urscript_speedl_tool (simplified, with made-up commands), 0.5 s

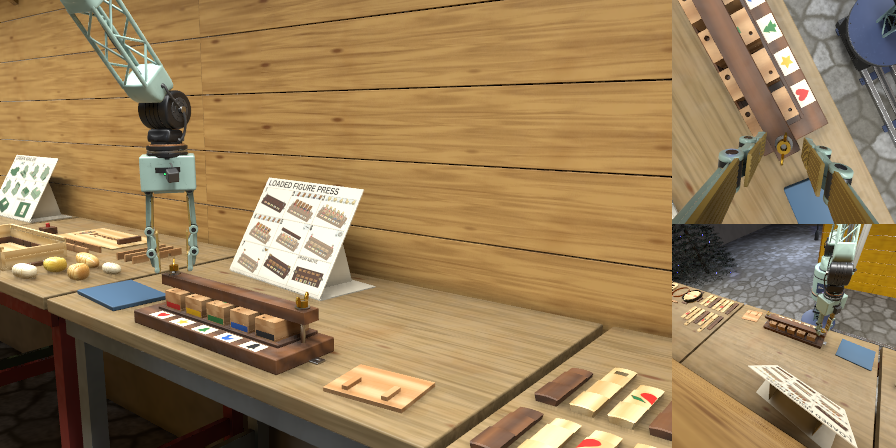R -374 336 1456, 0 100 0, -97 0 -22, 58. Base. Camera 1306, 0 17 98, 100 1 0

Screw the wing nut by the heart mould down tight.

speedl(in_tool([0.078, 0.071, -0.009, -0.01, 0.01, -0.31]), a=5)
rq_move(171)
set_base([0.000, 0.000, 0.000])
